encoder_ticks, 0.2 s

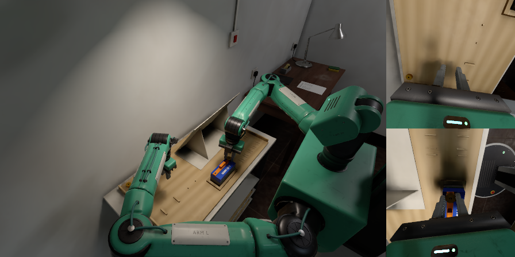R joints 98 32 -97 126 -87 83 -5, 417 -72 105, 0 1 -100, -99 -16 -1, 24. L joints 102 44 -102 103 97 -84 -35, 587 211 125, 1 0 -100, -100 5 -1, 25. Torso joints 528. Camera 137 567 882, 47 -59 -65, -79 -62 -1
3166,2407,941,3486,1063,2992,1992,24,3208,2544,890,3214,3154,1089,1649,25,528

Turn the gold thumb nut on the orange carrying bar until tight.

3169,2406,936,3486,1062,2990,2312,14,3208,2543,890,3215,3154,1089,1650,25,528
